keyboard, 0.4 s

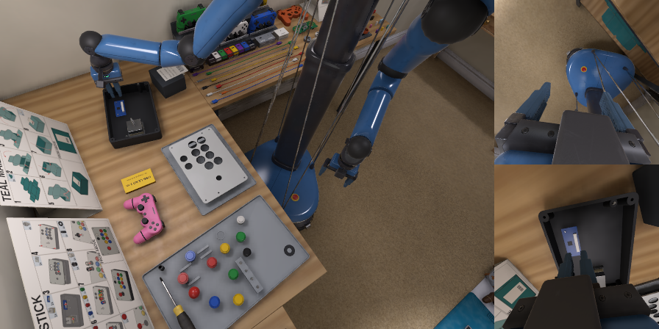R -448 850 757, -1 100 -1, 95 1 32, 16. L 421 942 465, 0 100 0, -89 0 45, 94. Base. Camera 1734, 7 88 47, 100 -8 0

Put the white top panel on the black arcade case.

R> r7
